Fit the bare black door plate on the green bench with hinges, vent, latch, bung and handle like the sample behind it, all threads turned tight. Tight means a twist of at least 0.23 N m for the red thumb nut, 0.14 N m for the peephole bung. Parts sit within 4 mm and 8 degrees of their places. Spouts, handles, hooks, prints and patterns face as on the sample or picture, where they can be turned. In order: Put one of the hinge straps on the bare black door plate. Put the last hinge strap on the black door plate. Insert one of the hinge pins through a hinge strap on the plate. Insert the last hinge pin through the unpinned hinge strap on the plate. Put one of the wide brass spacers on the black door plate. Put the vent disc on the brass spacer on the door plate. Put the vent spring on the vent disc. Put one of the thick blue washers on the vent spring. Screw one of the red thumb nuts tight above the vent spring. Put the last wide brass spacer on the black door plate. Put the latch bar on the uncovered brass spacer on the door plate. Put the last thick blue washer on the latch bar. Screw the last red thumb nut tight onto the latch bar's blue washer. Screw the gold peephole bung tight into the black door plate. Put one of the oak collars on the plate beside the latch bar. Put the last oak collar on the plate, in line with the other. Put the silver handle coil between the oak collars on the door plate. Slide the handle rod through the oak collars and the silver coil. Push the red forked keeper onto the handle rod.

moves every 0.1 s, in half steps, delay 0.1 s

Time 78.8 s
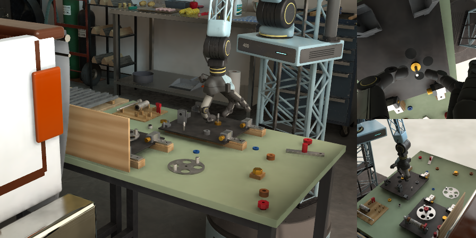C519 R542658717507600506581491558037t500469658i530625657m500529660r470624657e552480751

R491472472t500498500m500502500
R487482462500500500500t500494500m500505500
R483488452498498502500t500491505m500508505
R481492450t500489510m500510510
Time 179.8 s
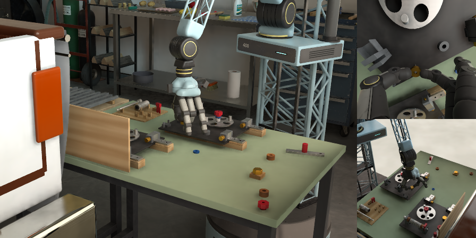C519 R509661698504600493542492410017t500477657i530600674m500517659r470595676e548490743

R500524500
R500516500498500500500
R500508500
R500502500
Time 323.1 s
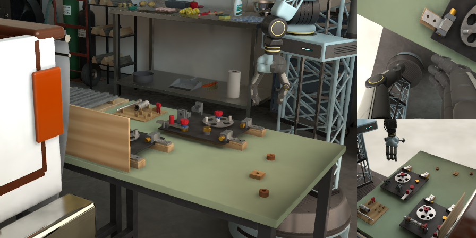C519 R593644739500600500401500517091t500444682i530574682m500559684r470577681e649475761

Rt500472494r500532481
Rt500487495i500515489r500514489
hold
Rt500498499m500500499
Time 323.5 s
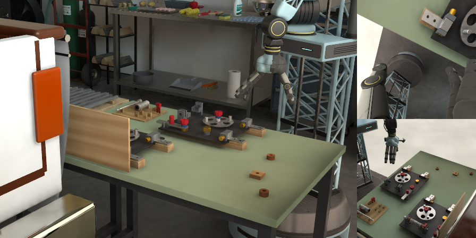C519 R593644739500600500401500517152t500409677i530623658m500589678r470623658e649475761

R500498494500504500500t500502499i500501499m500496500
R498494484502508500500t500507500m500493500
R497492474506512500500t500510500m500491500
R495492466508516500500t500510500m500490500
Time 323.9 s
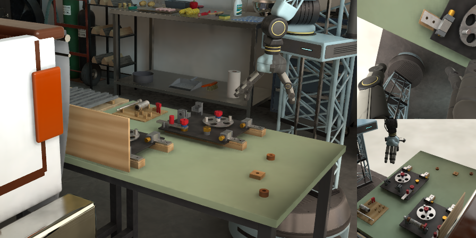C519 R593643737500600501402500521147t500413676i530623658m500584678r470625657e652477759

R495494458508518498500t500509500m500489500
R493494456508518498500t500507499m500489499
R491496456508518498500t500507499m500489499
R495498456506520498500t500506499m500489500
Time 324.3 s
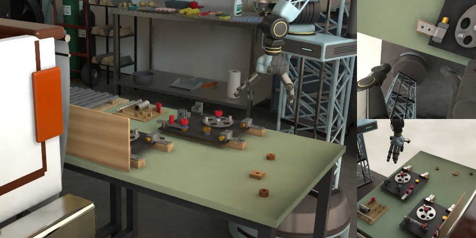C519 R591642728502600507406499534123t500424676i530623659m500570678r470625657e659485753

R493498456506520496500t500507499m500490500
R493498456506518496500t500508500m500489501
R493498456508518496500t500509500m500489500e511540470
R493498456508520496500t500509500m500488500
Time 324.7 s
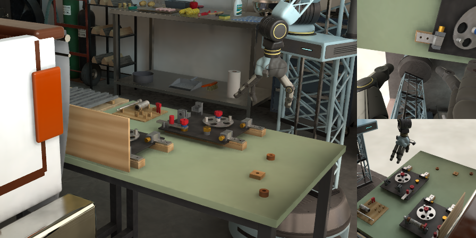C519 R590642719506599512412499548103t500432676i530623659m500557678r470625657e661493746

R493500456506520496500t500509500m500488500
R491502458506520496500t500509500m500488500
R493502458506518496500t500509500m500488500
R495502456506518496500t500509500m500488500
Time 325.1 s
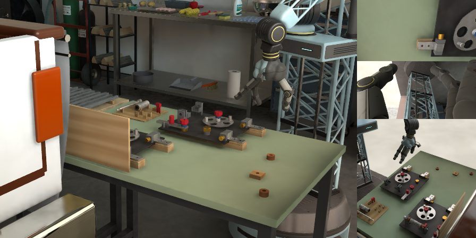C519 R589642709510598517420498560079t500441676i530623659m500543678r470625657e660500740

R493502456504520494500t500509500m500488500
R491502456504520494500t500510500m500495500
R491502456506518494500t500511500m500495500
R493502456504518494500t500512500m500497500e479536475
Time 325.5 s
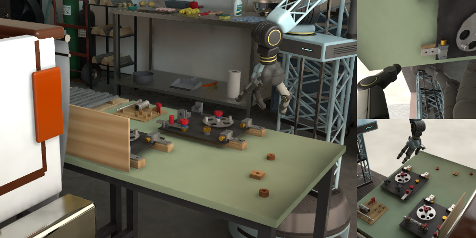C519 R588642699517597520430497571057t500451676i530623659m500532678r470625657e656508735

R493504458504520494500t500512500m500497500
R493504458504520494500t500512500
R493506458504520494500t500502499m500495499r500499500
R493506458504520492500t500501500m500499500r500500499
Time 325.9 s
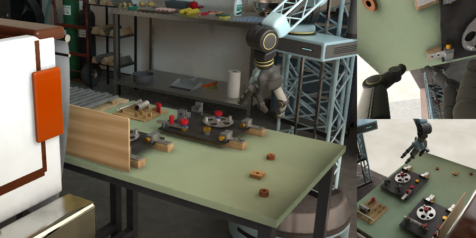C519 R587643690523595521441497581041t500464676i530623659m500529678r470625657e650515730

R493506458504520492500t500502500r500501500
R493506458502518492500t500505500
R493506458502518494500m500501500
R493506458502520494500t500504499i500501499m500493498r500498502
